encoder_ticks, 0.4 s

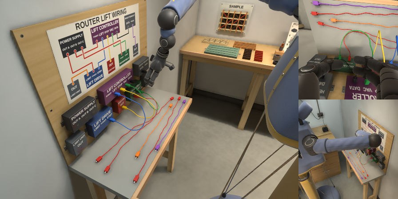R joints 103 37 -119 122 -69 -22 84, 705 -184 228, 34 -7 -94, 3 100 -6, 24, tips 0 -24 159, 15 22 160, -15 23 160. Torso joints 868. Base. Camera 335 681 768, 33 -74 -58, -91 -40 0
3219,2464,698,3439,1267,1793,3008,24,0,-24,159,15,22,160,-15,23,160,868,0,0,2048

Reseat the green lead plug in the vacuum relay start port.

3147,2464,652,3395,1330,1696,2962,24,0,-24,159,15,23,160,-15,23,160,865,0,0,2048
